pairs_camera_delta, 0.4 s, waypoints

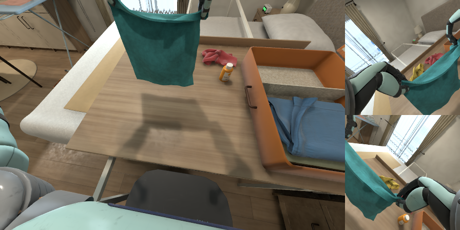R 73 -244 274, -11 43 89, 6 -90 44, 1, tips 12 34 103, 18 48 104, 4 48 104. L -142 -280 275, 31 43 85, -28 90 -35, 1, tips 11 -33 104, 17 -46 105, 4 -46 104. Base. Head 9 49. Camera 426, -3 -51 -86

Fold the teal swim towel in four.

R: position x=+1 y=-1 z=+0 rotation rx=-0.3 ry=+0.3 rz=-0.5 grip=-1 thumb thumb_x=+2 thumb_y=+10 thumb_z=-4 index index_x=-1 index_y=-7 index_z=-3 middle middle_x=+0 middle_y=-2 middle_z=-1 | L: position x=-1 y=+1 z=+0 rotation rx=+0.0 ry=+0.0 rz=+0.7 grip=-1 thumb thumb_x=+3 thumb_y=-15 thumb_z=-6 index index_x=-1 index_y=+10 index_z=-4 middle middle_x=+0 middle_y=+4 middle_z=-2 | base forward=+0 left=+0 turn_left=+0.1
